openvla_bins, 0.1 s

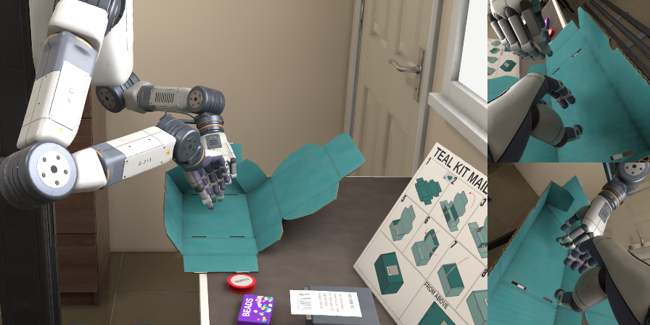R -73 74 1595, 35 83 42, 2 -46 89, 42, tips 15 18 124, 21 75 125, 4 75 125, -12 76 122, -27 78 109. L -68 71 1748, 10 94 34, -17 -32 93, 36, tips 15 -21 125, 24 -72 125, 6 -72 126, -10 -40 66, -22 -39 60. Base. Camera 720, 3 -94 -35

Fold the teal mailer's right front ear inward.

121 127 117 135 126 137 124 128 127 128 128 129 128 128 129 128 128 129 128 128 129 128 128 132 129 128 128 128 100 128 129 128 128 127 128 128 128 128 128 128 128 128 128 128 128 128 128
